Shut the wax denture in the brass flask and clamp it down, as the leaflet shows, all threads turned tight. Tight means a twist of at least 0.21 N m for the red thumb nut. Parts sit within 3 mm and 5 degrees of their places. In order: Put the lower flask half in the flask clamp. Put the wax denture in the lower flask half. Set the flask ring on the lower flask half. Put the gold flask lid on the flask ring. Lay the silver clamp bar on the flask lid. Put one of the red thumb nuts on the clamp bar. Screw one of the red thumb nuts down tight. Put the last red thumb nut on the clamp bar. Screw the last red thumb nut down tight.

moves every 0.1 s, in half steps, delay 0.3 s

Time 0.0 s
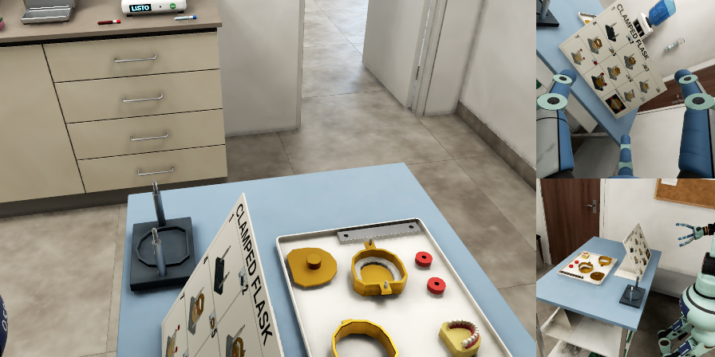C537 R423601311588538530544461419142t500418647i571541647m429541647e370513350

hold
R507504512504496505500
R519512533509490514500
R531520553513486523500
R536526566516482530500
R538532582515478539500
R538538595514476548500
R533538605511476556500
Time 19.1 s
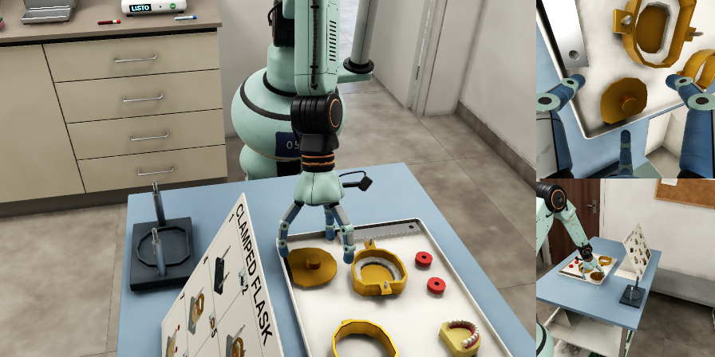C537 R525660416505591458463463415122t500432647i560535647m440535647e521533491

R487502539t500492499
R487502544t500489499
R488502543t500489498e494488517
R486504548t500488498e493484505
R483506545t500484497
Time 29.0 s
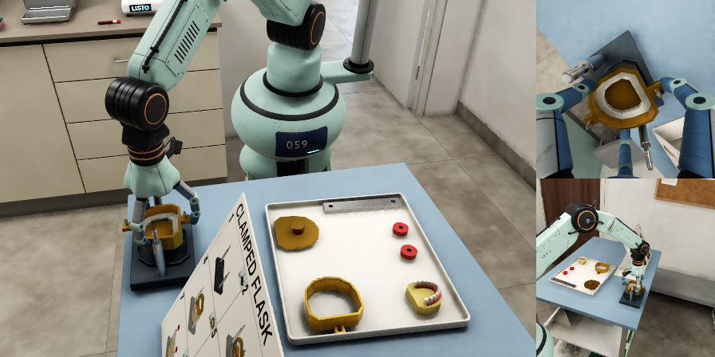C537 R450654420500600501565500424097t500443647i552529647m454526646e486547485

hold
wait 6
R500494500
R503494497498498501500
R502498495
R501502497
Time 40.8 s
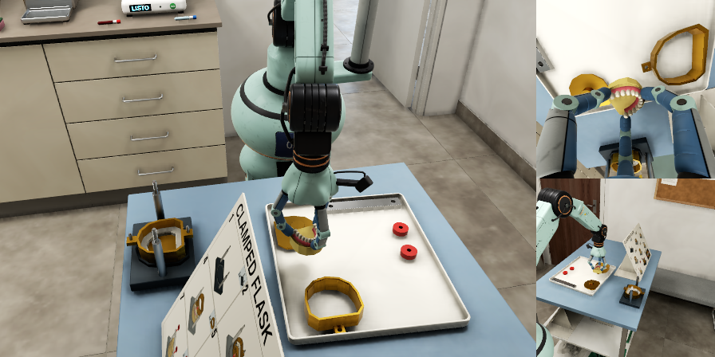C537 R514647414500600500426500433048t500468646i528516647m472516647e517538486

R433492515501566502500
R433492515501566502500
R432490513501566502500
R428490512500568500500
R424490509500568500500
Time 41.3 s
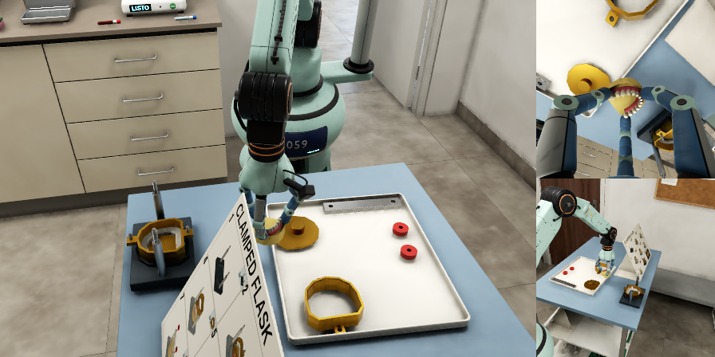C537 R497645417500600500401500484048t500468646i528516647m472516647e510535489

R420492509501566502500
R416492509501566502500
R409490507501566502500
R401490505501564502500
R397494500499546503500
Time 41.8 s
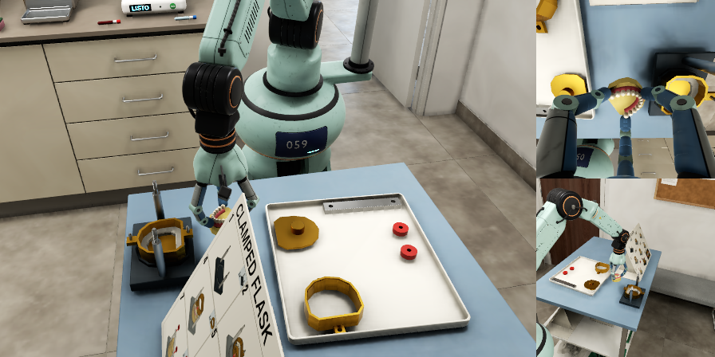C537 R473643420501600500414500551048t500468646i528516647m471516647e500536490

R399502498498528501500i486492495m516494494
R430526497500512500500
R465550498
R491554499
R500542500
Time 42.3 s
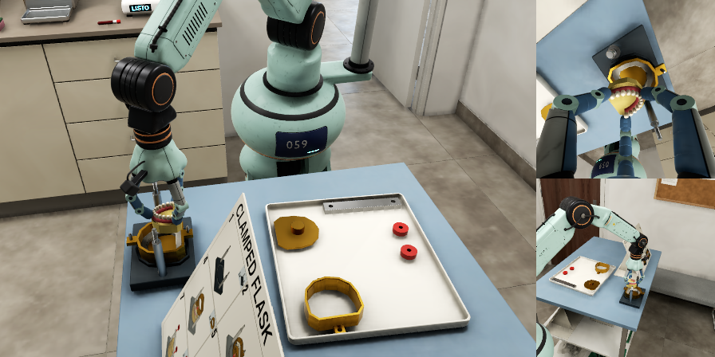C537 R450645420501600500434500575048t500468646i528516647m472517647e488543488

R500522500
R500506500
hold
hold
hold
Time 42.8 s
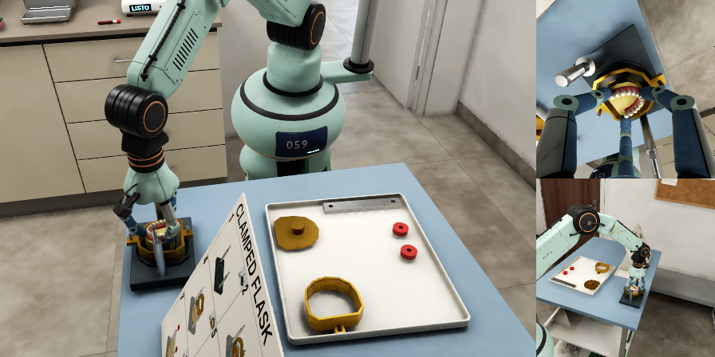C537 R449653419500600500434500575048t500468646i528516647m472517647e486547485

R503502501
R503506501
R503508501
R501510502
R500510500
R500510500
